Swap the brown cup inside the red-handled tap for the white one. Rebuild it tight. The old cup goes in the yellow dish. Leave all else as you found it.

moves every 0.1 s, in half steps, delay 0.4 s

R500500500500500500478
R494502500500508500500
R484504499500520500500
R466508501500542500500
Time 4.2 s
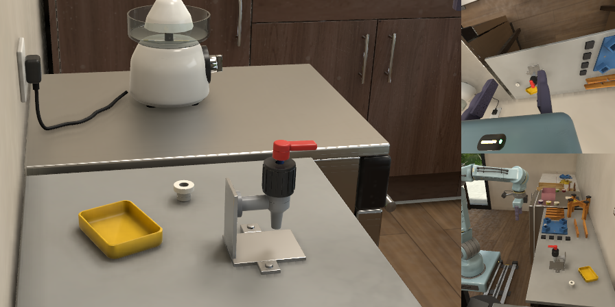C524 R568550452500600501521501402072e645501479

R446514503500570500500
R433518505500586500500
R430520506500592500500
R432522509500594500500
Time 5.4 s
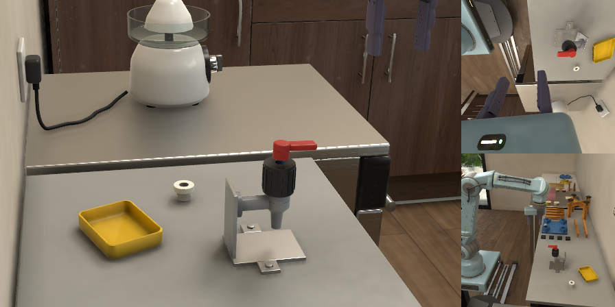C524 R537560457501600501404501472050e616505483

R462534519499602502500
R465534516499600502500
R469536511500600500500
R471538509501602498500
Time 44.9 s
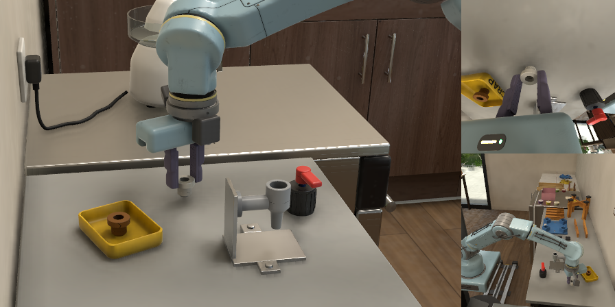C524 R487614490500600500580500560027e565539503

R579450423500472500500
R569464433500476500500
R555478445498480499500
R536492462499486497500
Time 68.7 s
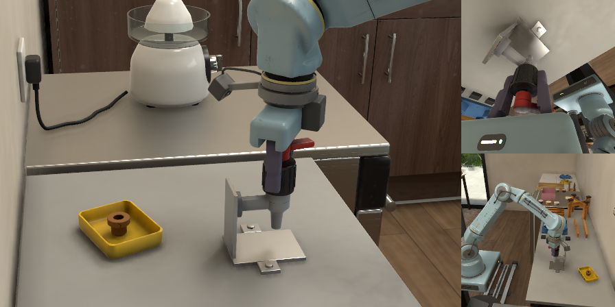C524 R515600463500600501533500594037e591524446

R498500499500498500500
R496502505498480499500
R492502510498456499500
R486500510500428500500
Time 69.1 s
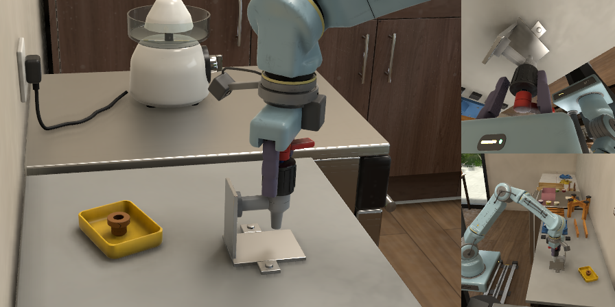C524 R515600463500600501533500594050e591524446

R482500502500404500500
R479500495500392500500
R480500491499388502500
R482500485499388502500
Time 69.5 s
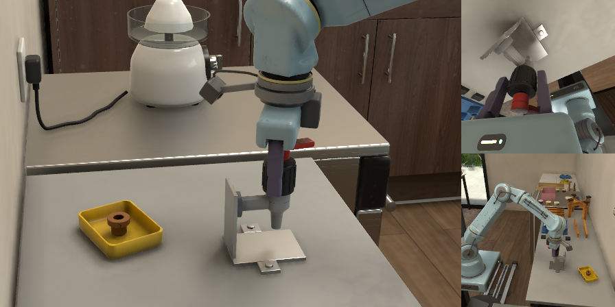C524 R514601464500600500510500599050e590523449

R484498484500390500500
R490500480500390500500
R493500478500390500500
R499500478500390500500
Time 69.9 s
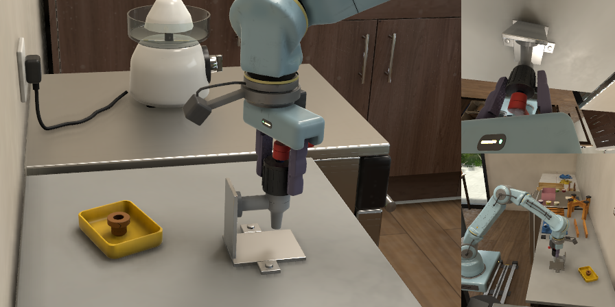C524 R510601463500600500435500576050e587522456

R501500477500390500500
R508500477499388502500
R511500479500390500500
R516500484500390500500
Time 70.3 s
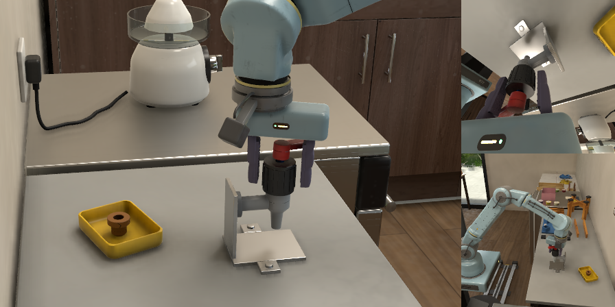C524 R508601458500600500400500493050e584522463

R519500487500388500500
R522500491500388500500
R523500495500388500500
R523500501500390500500
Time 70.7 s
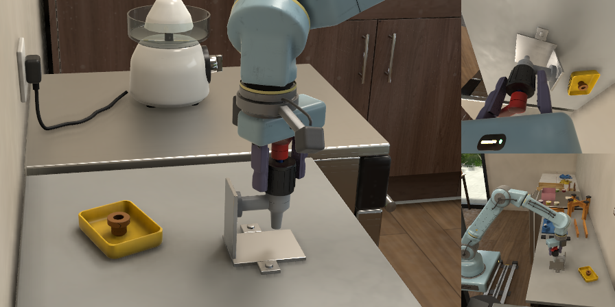C524 R510600454500600500439500421050e585521467

R521498505499390502500
R520500509500392500500
R519500513500394500500
R514500515498396499500
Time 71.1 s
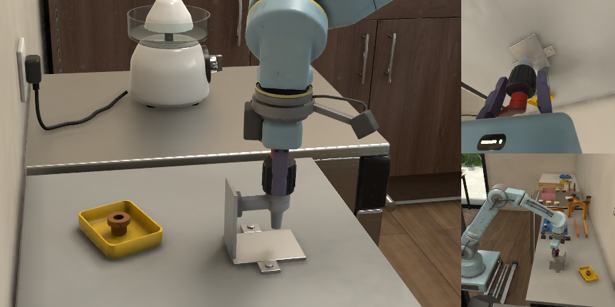C524 R514601453500600500508500400050e587519471

R513500519500394500500
R506500521500396500500
R504500520500396500500
R499502521500400500500
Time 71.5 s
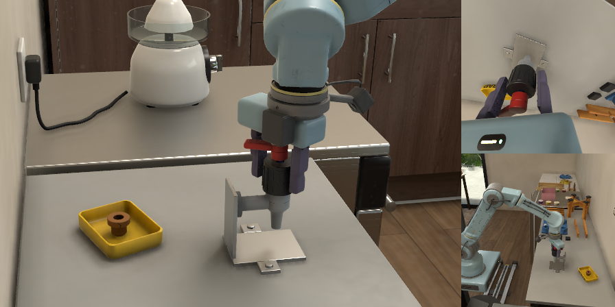C524 R518600455500600500578500438050e589517477

R495500520497400501500
R492500518497400501500
R488500517500398500500
R485500512500402500495
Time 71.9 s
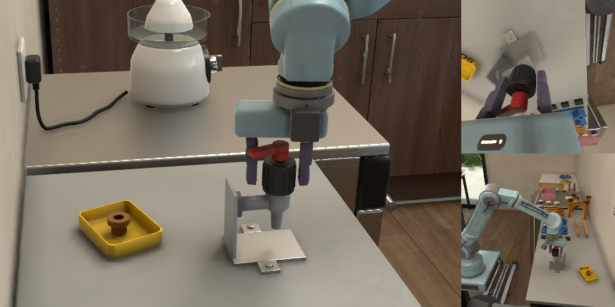C524 R520600459500600501599500511050e589516484

R484500505500418500500
R486500497500438500460
R491500495500466500460
R496500499500488500462
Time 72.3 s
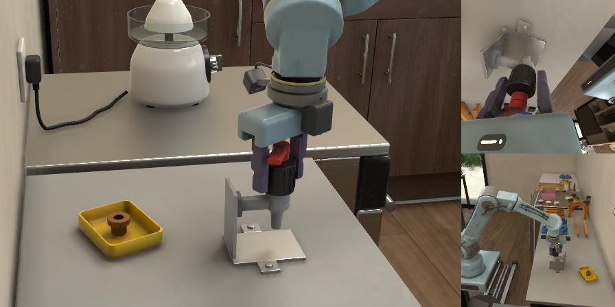C524 R517600463500600500558500581048e587518492

hold
hold
hold
hold
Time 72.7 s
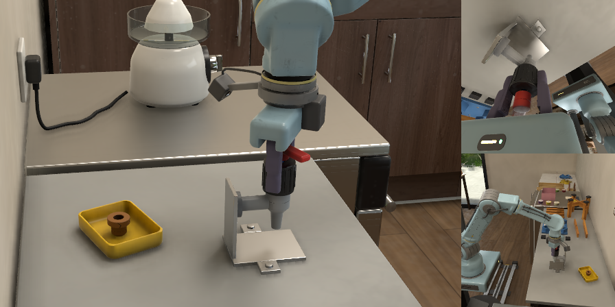C524 R515600463500600500532500595037e585520493

hold
R503500499500526500500
R506500496500554500500
R509500492500578500500
R510502489500594500500
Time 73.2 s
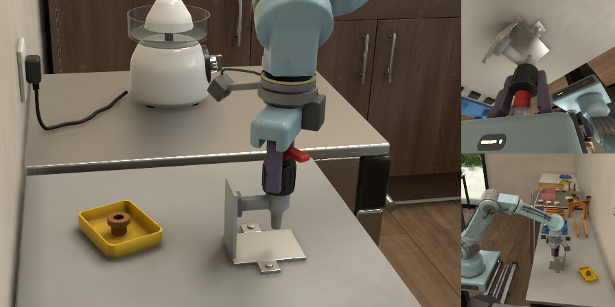C524 R515600463500600500531500595037e585520493

R509502486500602500500
R507502485500606500500
R503502484500604500500
R499502483501604498500
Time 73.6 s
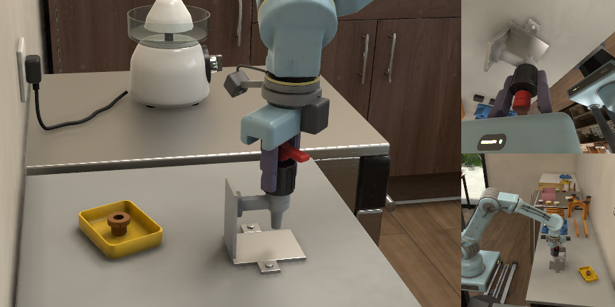C524 R517600462500600500569500573037e587518489

R497502484501606498500
R494502485501606498500
R492502487501608498500
R487502487501610498500
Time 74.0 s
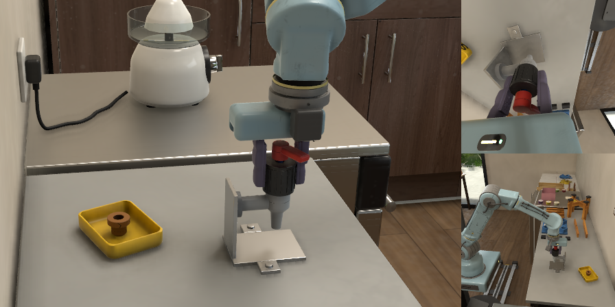C524 R518600459500600500599500513037e588517485

R486502491499610497500
R485502495499608497500
R484502497499608497500
R483502501499610497500
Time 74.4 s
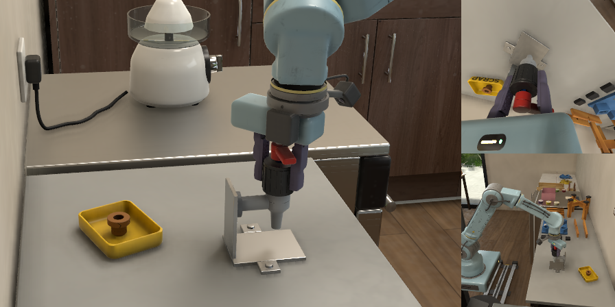C524 R517600455500600500572501430037e588517476

R482502504498614499500
R483502507498614499500e491510482
R486502510498612499500e492508485
R489502513498614499500
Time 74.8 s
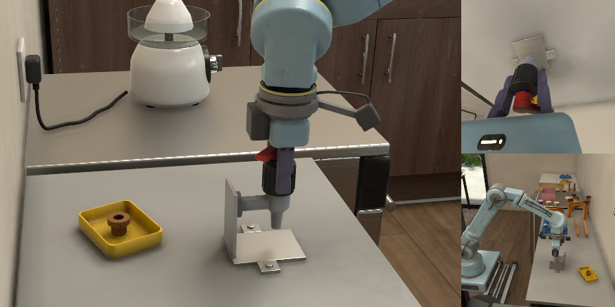C524 R514601454500600500498500400037e587519470

R490502516498614499500
R494502517498612499500
R498502518498614499500
R502502518498612499500
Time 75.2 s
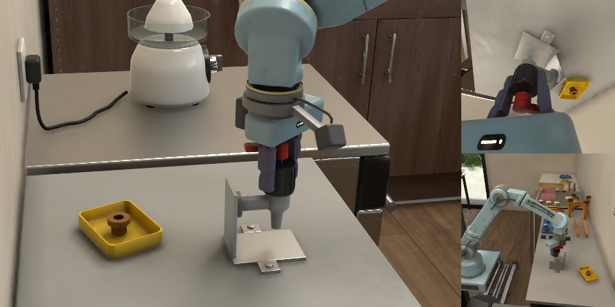C524 R510601455500600501430500428037e586520467

R505502516498614499500
R508502515498614499500
R510504514498614499500
R513504511498614499500
